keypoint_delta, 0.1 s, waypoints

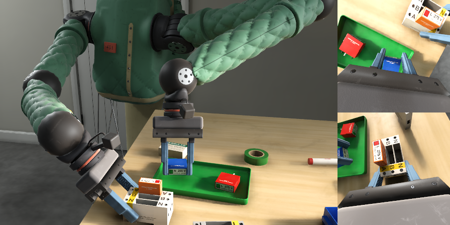R -67 429 600, 69 71 -15, -21 0 -98, 54. L 19 404 703, -1 93 -36, -100 0 3, 44. Camera 449, 0 35 94, 100 0 0

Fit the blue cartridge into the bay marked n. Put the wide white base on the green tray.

R500480502499500488503499508 L513453540487493501464493476
